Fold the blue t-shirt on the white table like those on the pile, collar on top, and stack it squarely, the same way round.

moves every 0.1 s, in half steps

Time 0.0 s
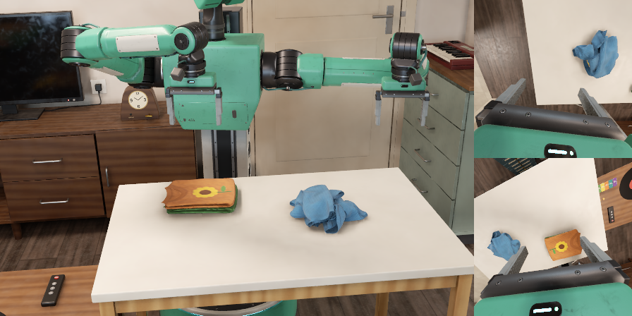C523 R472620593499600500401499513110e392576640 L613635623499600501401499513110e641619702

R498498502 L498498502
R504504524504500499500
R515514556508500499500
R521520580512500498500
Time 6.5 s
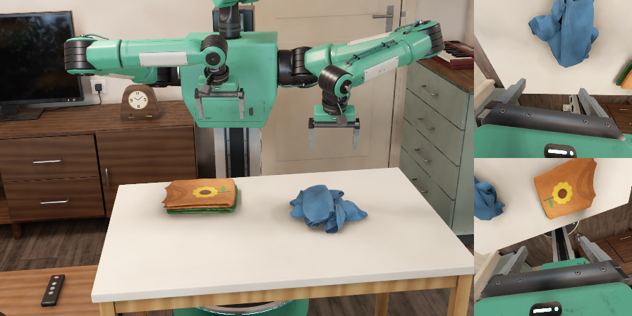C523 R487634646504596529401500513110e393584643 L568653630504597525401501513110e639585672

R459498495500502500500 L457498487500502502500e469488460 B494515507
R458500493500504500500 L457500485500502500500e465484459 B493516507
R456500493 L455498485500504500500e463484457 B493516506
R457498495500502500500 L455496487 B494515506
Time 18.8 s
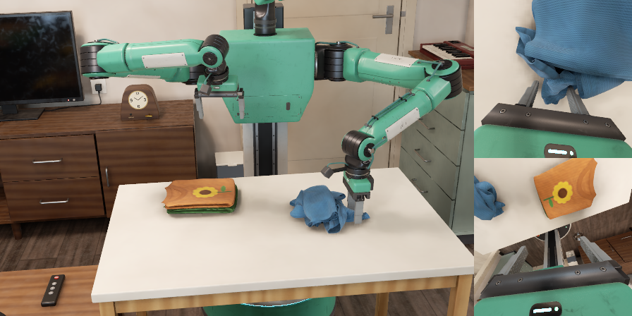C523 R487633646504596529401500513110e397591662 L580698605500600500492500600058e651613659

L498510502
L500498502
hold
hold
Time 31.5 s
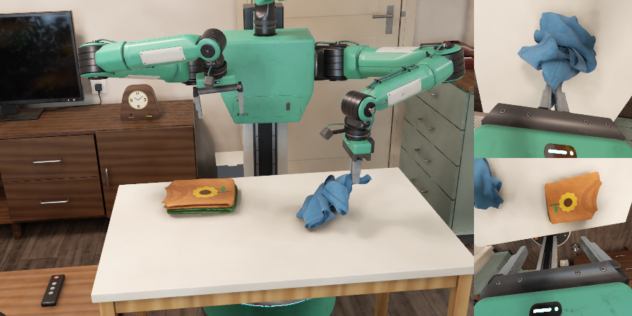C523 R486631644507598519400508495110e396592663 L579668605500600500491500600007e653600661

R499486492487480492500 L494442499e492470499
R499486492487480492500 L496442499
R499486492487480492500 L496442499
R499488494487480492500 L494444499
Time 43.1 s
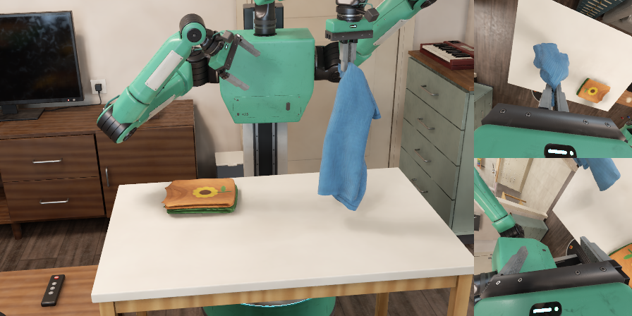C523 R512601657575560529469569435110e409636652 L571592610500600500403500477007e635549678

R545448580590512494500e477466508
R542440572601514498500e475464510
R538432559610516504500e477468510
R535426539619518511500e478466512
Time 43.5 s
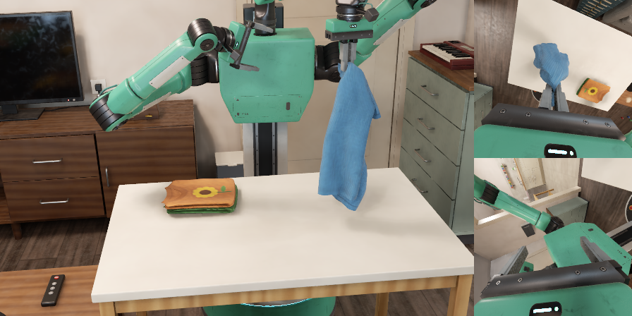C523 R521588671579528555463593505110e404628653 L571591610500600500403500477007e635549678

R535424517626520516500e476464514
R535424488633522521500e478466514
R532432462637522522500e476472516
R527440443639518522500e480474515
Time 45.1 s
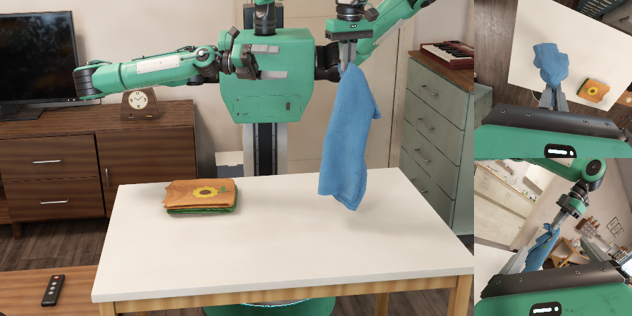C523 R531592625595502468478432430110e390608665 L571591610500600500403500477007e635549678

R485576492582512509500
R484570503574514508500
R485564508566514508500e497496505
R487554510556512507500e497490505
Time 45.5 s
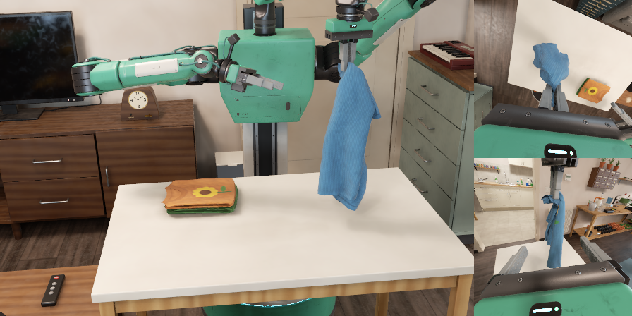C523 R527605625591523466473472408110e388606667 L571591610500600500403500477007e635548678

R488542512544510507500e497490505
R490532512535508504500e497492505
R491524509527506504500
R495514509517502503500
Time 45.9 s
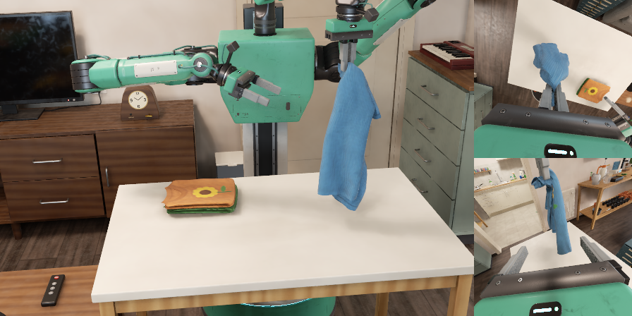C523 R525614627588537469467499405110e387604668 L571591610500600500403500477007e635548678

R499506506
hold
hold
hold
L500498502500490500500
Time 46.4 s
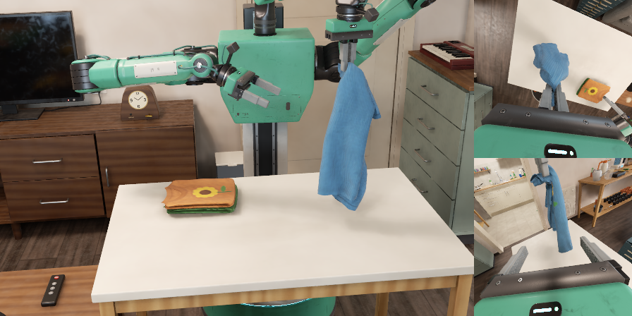C523 R525614627588538470468500405110e387604668 L571591610500600500403500477007e635548678

L500498502500480500500
L501498504500476500500
L501498504498474500500
L500498502498474500500
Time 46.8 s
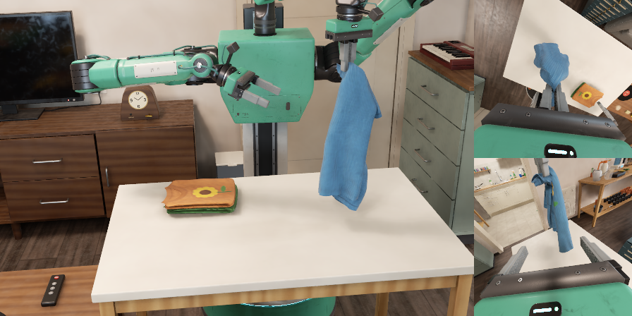C523 R525614627588537470468500405110e387604668 L571591610500600499408499461007e634548679

L500498502500476500500e488490504
R500498502500502500500 L500498502500476500500
R500498502 L499498504500476500500
L501498504500476500500e499504492
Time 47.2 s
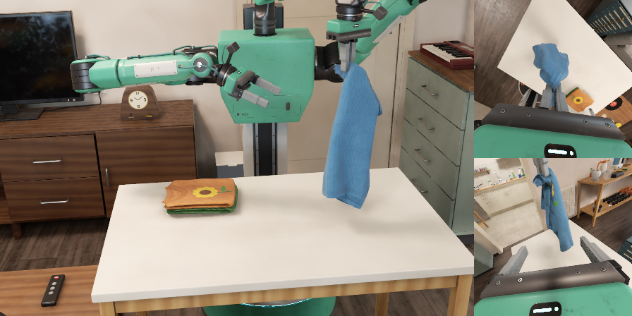C523 R525614627587537469467500406110e388604668 L571591610500600499417499445007e633546681

L500498502500476500500e504512485
L502498502500476500500
L500498502500476500500
L499498504500474500500
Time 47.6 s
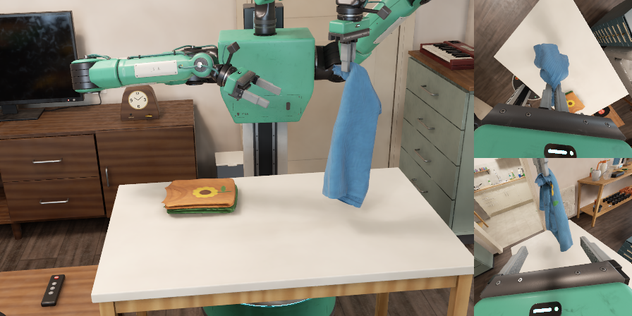C523 R525614627587538469467500406110e388604668 L571591610500600500428500431007e634546680

L499498504500474500500
L500498502500476500500
L502498502500476500500e499506494
L502498502500476500500e504514487
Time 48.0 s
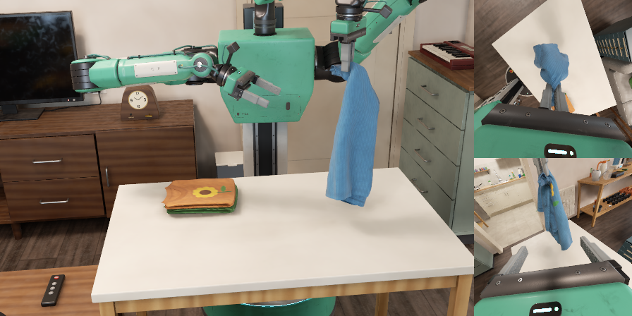C523 R525614627587537469467500406110e388604668 L571591610500600500442500418007e633546680

L500498502500476500500
L500498502500476500500
L501498504500474500500
L499498504500474500500
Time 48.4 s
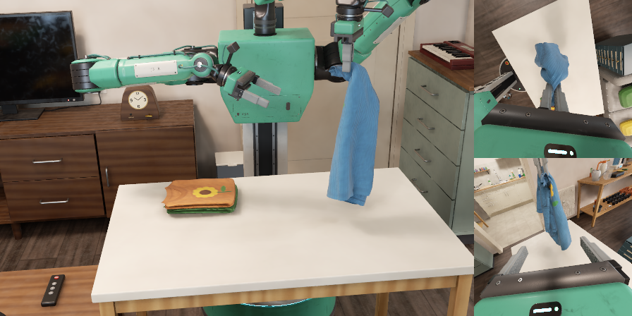C523 R525614627587537469467500406110e388604668 L571591610500600500459500409007e633546680

L500498502498476498500
L500498502498476498500e499504494
L501498504500476500500e504514487
L502498502500476502500
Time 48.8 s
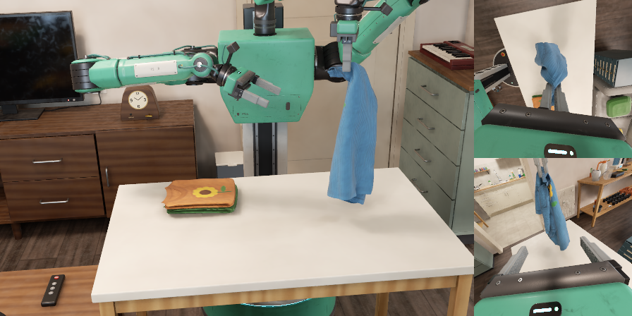C523 R525614627587537469467500406110e388604668 L571591610500600499476500403007e634547680

L500498502500478500500
L501498504500486500500
L499498504500494500500
hold
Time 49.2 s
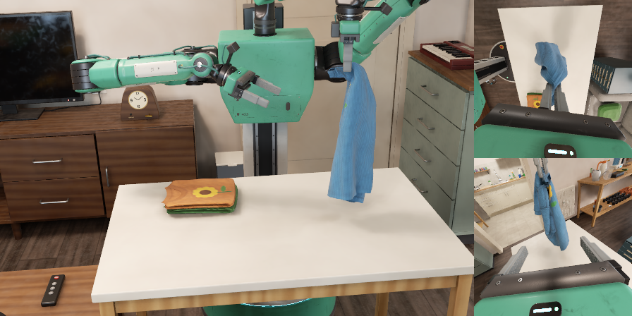C523 R525614627587537469467500406110e388604668 L571591610500600500487500401007e633547680

hold
hold
hold
hold
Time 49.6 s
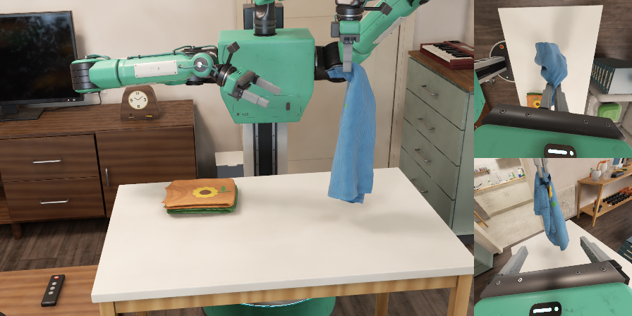C523 R525614627587537469467500406110e388604668 L571592610500600500487500401007e633547680

hold
hold
hold
hold
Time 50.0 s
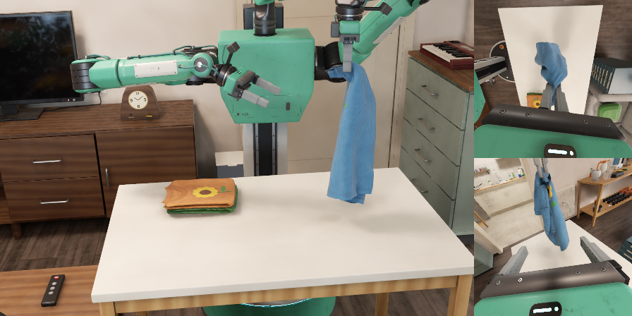C523 R525614627587537469467500406110e388604668 L571592610500600500487500401007e633547680

hold
hold
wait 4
R526496496500496498489
R549492488499492496477
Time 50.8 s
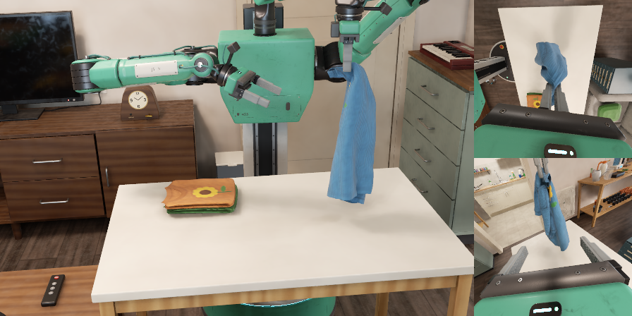C523 R525614627588537469467500406110e389604666 L571591610500600500487500401007e633547680

R560492484499490494500
R559492486499490494489
R557490487497490494500e550504457
R557488487497492494488e550502459
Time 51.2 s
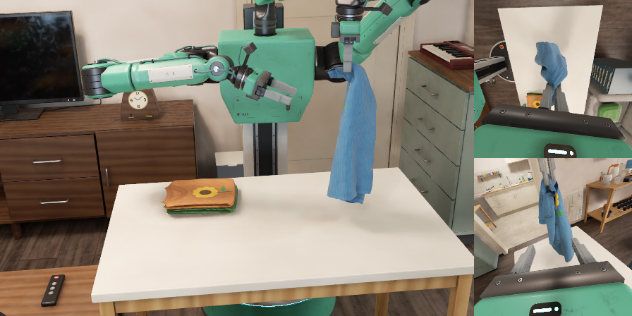C523 R539612623591533477475500403076e399605657 L571592610500600500487500401007e633546680

R557492489499492494500e552508461
R557492487499490494489e551514463
R556490485497490494500
R557490487497492494489
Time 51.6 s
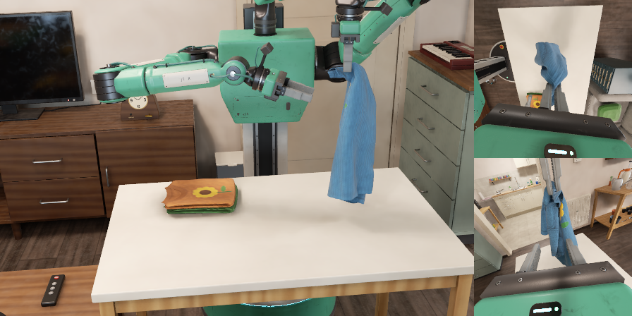C523 R552611620594529483482500402053e410606649 L571592610500600500487500401007e633546680

R557492489499492494500
R553490489499492494500
R531494493
hold
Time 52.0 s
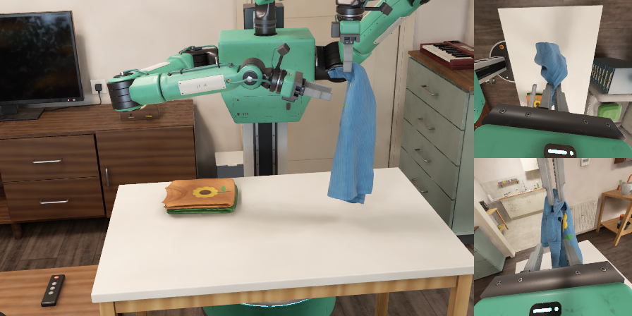C523 R562610617596526488487500401042e420610644 L571592610500600500487500401007e633546680

hold
hold
hold
hold
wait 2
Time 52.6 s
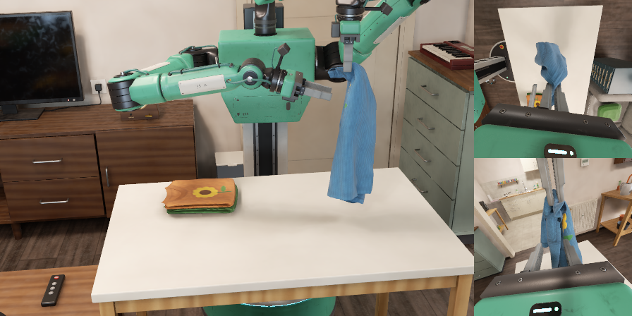C523 R562610617596526488487500401042e420610644 L571592610500600500487500401007e633546680

hold
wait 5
R508500501
R518504497500498500503
R522504496e523502490
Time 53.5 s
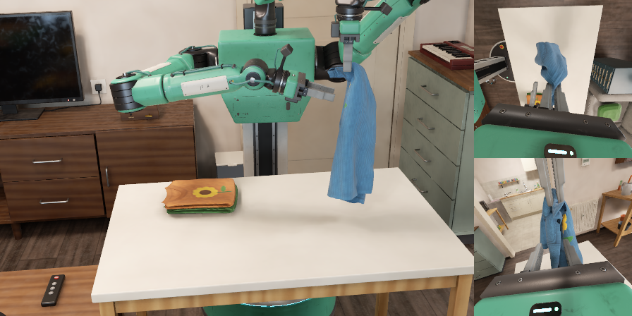C523 R565610616596526489488500401045e422611643 L571592610500600500487500401007e633546680

R522504496e523498490
R522504498 Le497502494
R520504499
R520506499
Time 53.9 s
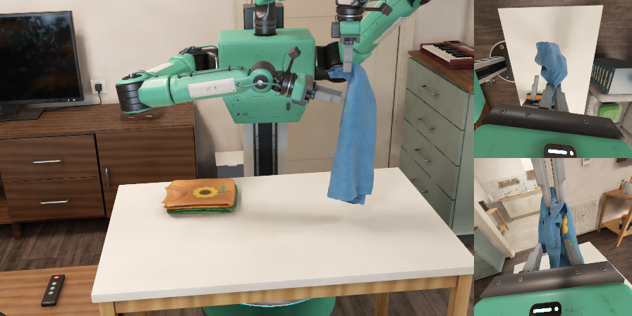C523 R569612615596526489488500401045e427611641 L571592610500600500487500401007e634547680

R522502498
R522506500e523494492
R522504500e523494492
R520502501e521498495
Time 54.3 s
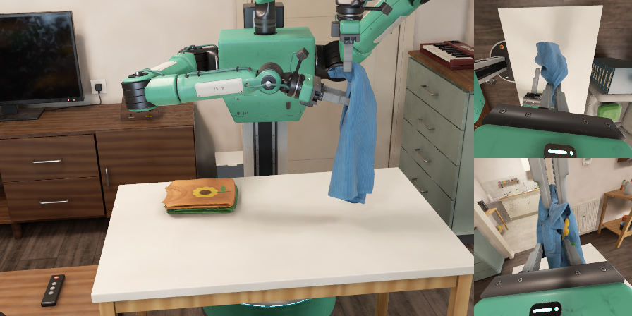C523 R575613615596526489488500401045e431610639 L571591610500600500487500401007e634546680

R518506501e519504495 Le495506495
R512502502e512504496
Re508504497
hold
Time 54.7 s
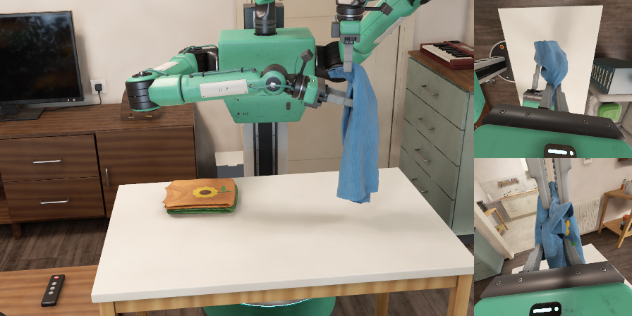C523 R577613614596526489488500401045e434609639 L571591610500600500487500401007e634546680

hold
hold
hold
hold
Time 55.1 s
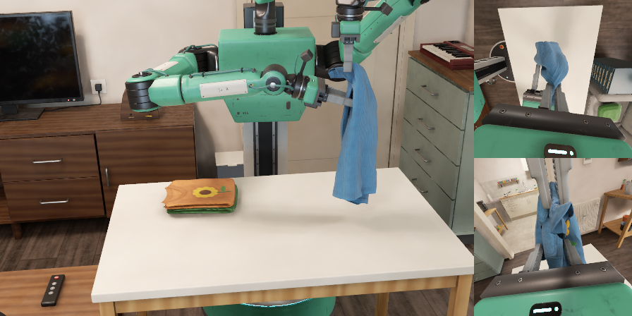C523 R577614614596526489488500401045e434609639 L571592610500600500487500401007e634546680

hold
hold
R498498502
hold
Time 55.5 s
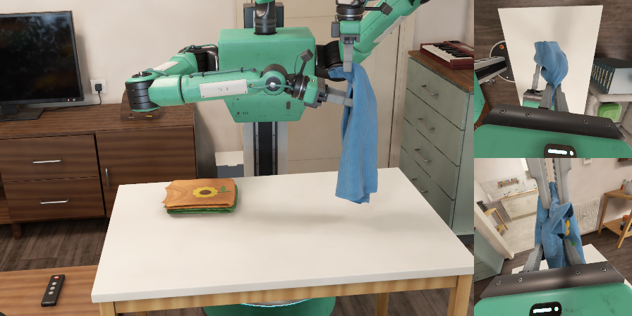C523 R577614614596526489488500401045e434609639 L571592610500600500487500401007e634546680

hold
hold
hold
hold
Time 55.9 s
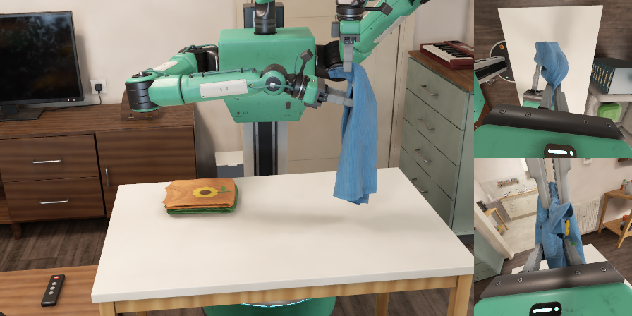C523 R577614614596526489488500401045e434609639 L571592610500600500487500401007e634546680

hold
hold
hold
R496498503500500500491
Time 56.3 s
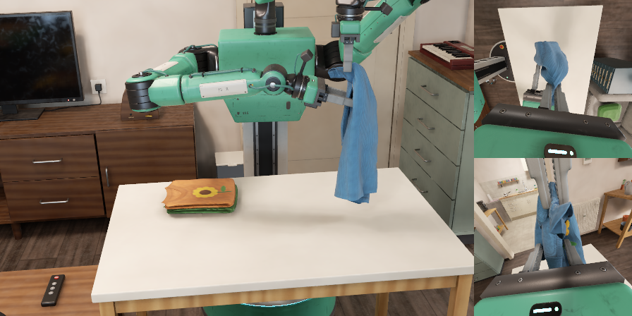C523 R577614614596526489488500401043e434609639 L571592610500600500487500401007e634546680

R494496503500502500490
R495496505500502500494
R495496505500500500490
R494498503498500500492
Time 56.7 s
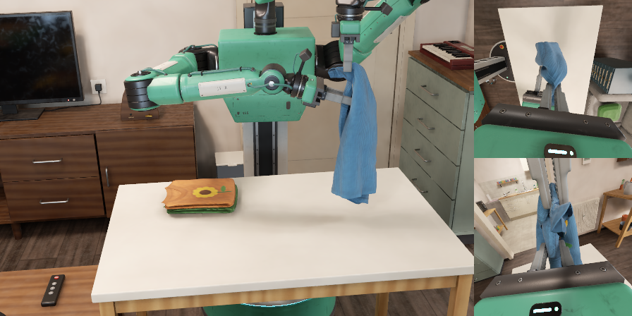C523 R576613614596526488487500401022e433609639 L571592610500600500487500401007e634546680

R494498503
hold
hold
R498496502500500500490
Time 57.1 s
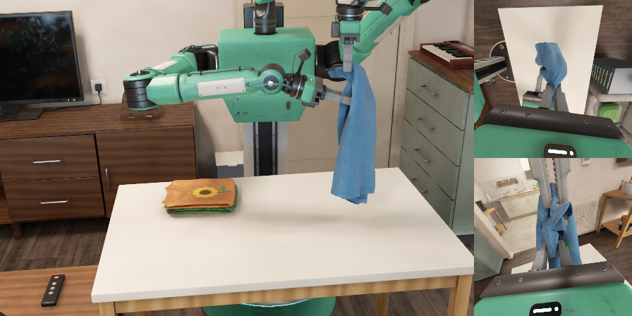C523 R576613615596526488487500401013e432609639 L571592610500600500487500401007e634546680

hold
hold
hold
hold
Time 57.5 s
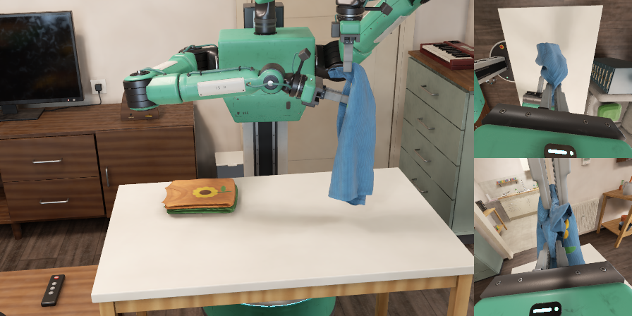C523 R576613614596526488487500401012e432609639 L571592610500600500487500401007e634546680

hold
hold
hold
hold
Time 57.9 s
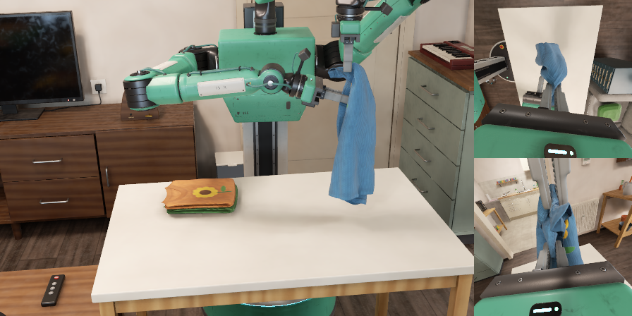C523 R576613614596526488487500401012e432609639 L571592610500600500487500401007e634546680

hold
hold
hold
hold
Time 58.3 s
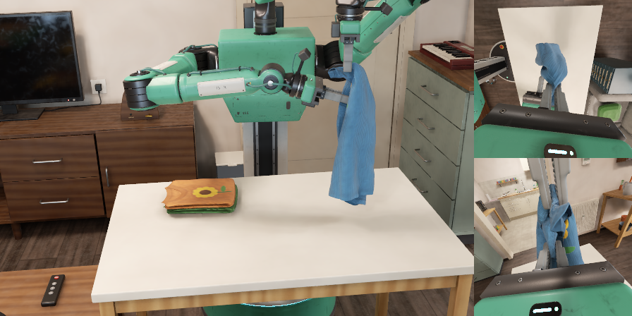C523 R576613614596526488487500401012e432609639 L571592610500600500487500401007e634546680

hold
hold
hold
hold
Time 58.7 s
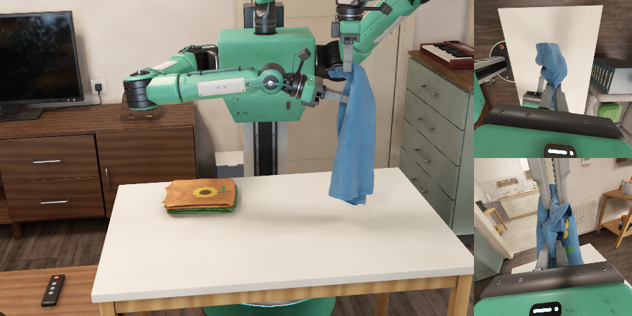C523 R576613614596526488487500401012e432609639 L571592610500600500487500401007e634546680

hold
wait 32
R499498504500500500494
R499498504500500500494
hold
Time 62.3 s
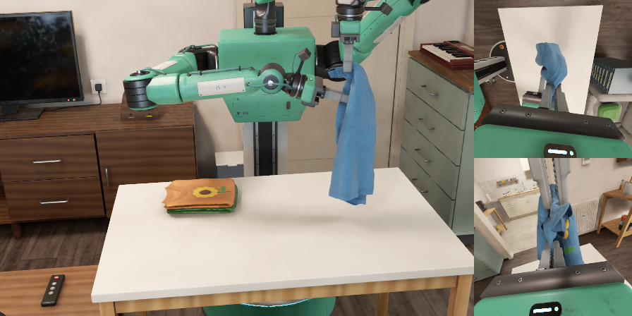C523 R576613615596526488487500401004e432608639 L571592610500600500487500401007e634546680

hold
hold
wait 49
L498498502500500500523
hold
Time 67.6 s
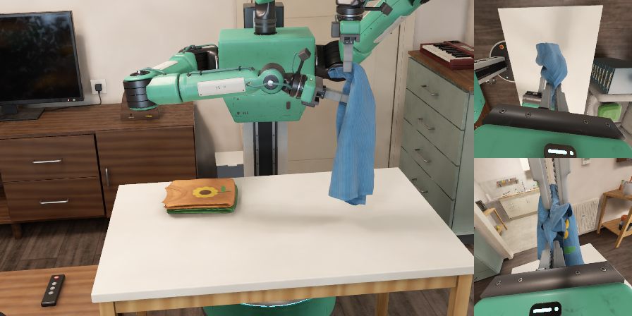C523 R576613615596526488487500401004e432609639 L571592610500600500487500401013e634546680

hold
hold
L498492502500500500516
L498484502
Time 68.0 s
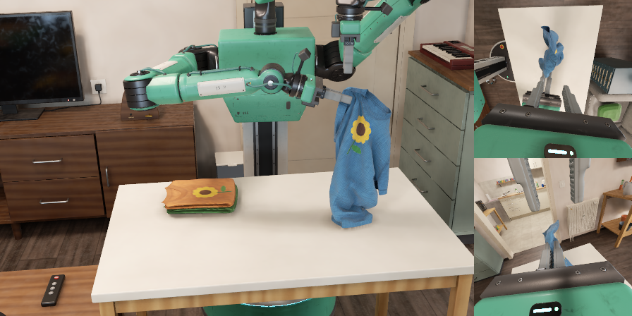C523 R576613614596526488487500401004e432609639 L571591610500600500487500401046e634546680

L499472504
L499460504
L498464502
L498482502
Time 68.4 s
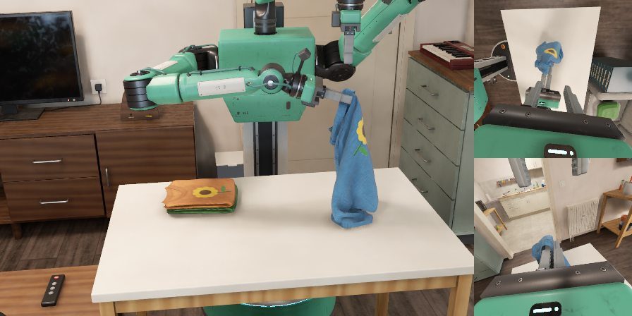C523 R576613615596526488487500401004e432608639 L571584610500600500487500401046e632544680

hold
hold
hold
R493494505500500502500 L524494500502500510500
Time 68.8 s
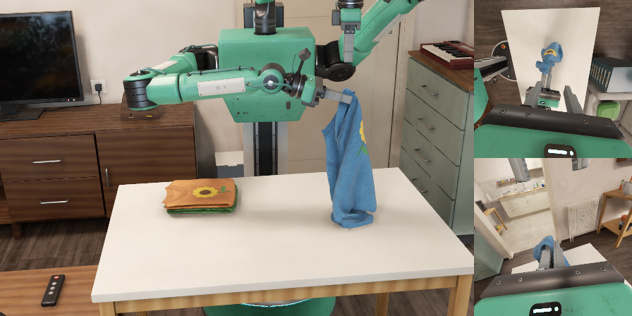C523 R576613614596526488487500401004e432608639 L571584610500600500487500401046e632544680

R487488506501500506500 L550490496503500520500
R488484504501500508500 L564488494502500526500e553538512
R489484506501498508500 L562490494502500526500e549536512
R485482505502498510500 L556494495504500526500e546538509
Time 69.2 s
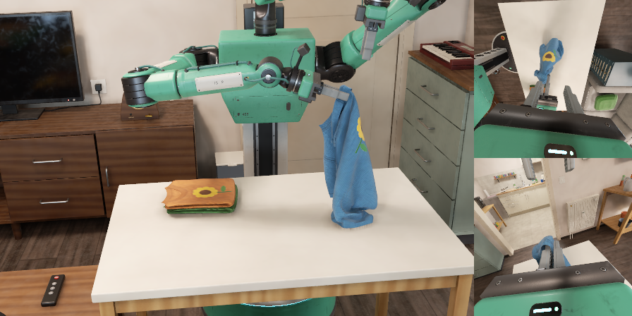C523 R573611615594531488488500401004e431606640 L584582609483598502487499401046e643552683

R482478503502500512500 L550500496504500526500
R484476503503500516500 L546512497504500524500
R486470502501500520500 L542524495504500524500
R488470500502500522500 L540530496504500526500
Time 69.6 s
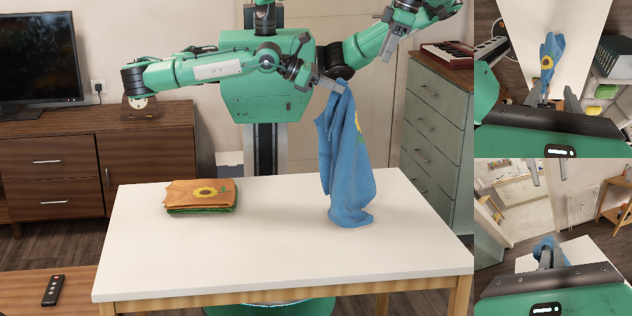C523 R570606615590542489488500401004e431599641 L594585607464593504487500401046e654561685

R486468500504500522500e515450506 L540530498504500526500
R486468502504500522500e517452505 L540530498502500526500
R484466501502500522500e519458505 L538528498502500526500
R486466500502500522500e523462504 L538528498504500526500
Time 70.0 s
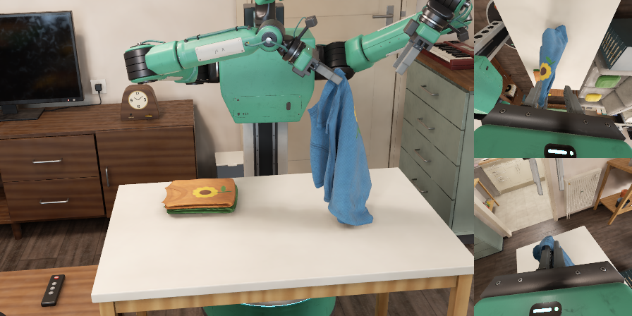C523 R567599614582557490488500401004e435589642 L604592606446584506487500401046e663571688

R486468500504500522500e525460506 L538528496504500526500
R486468500504500522500 L540528496504500526500e526556500
R484466499504500522500 L538528498504500524500e524558498
R488462498502500522500 L526532500504500522500e518544501
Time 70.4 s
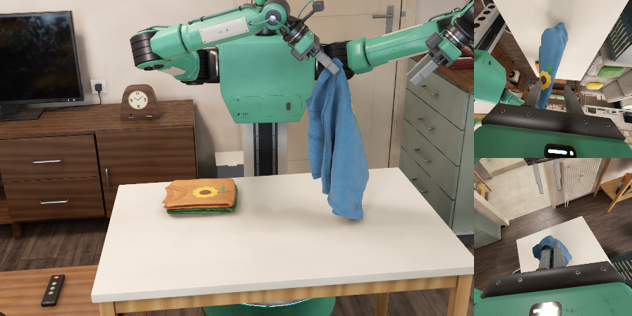C523 R565592613571570492488500401004e440579644 L613599605431572509487500401046e669583689

R489460498502500524500 L510536500501500520500
R492458499504500526500 L504538501501500520500
R492456499504500526500 L504540501503500520500
R491456497502500526500 L506540501503500520500e512548496
